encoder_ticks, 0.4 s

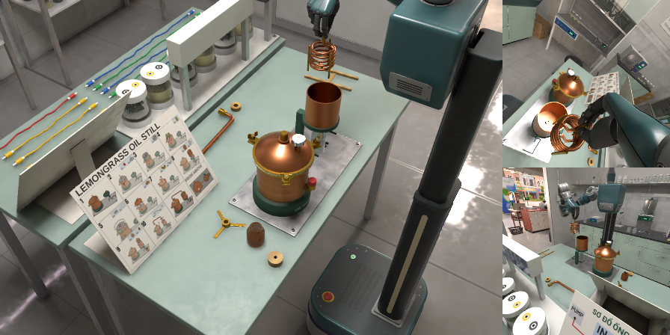R joints 34 49 -18 129 94 -96 -27, 368 -125 429, 0 -1 -100, 5 100 -1, 2, tips 15 37 124, 23 54 125, 6 55 125, -10 43 56, -22 42 50. Torso joints 895. Base. Camera -194 1091 1250, 39 -57 -73, -83 -56 -1
2435,2605,1843,3515,3121,960,1741,2,15,37,124,23,54,125,6,55,125,-10,43,56,-22,42,50,895,0,0,2048

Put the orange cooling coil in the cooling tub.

2459,2525,1760,3576,3118,935,1748,0,16,51,119,22,46,122,6,47,122,-10,42,56,-21,41,51,895,0,0,2048
